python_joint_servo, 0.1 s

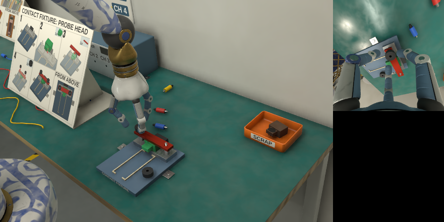R joints -21 34 -23 111 20 38 41, 496 17 83, 1 -1 -100, 57 -82 1, 43, tips 0 -30 147, 26 15 147, -26 15 147. Torso joints 527. Base. Camera 8 -615 651, 57 60 -57, 67 -73 -11
arm.servo_j([-0.364, 0.602, -0.397, 1.933, 0.344, 0.664, 0.720])
arm.gripper.move(0.043)
arm.move_thumb(0.000, -0.030, 0.147)
arm.move_index(0.026, 0.015, 0.147)
arm.move_middle(-0.026, 0.015, 0.147)
torso.move(0.527)
base.move(0.000, 0.000, 0.000)

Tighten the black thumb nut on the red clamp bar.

arm.servo_j([-0.253, 0.581, -0.265, 1.935, 0.242, 0.645, 0.320])
arm.move_thumb(0.000, -0.029, 0.147)
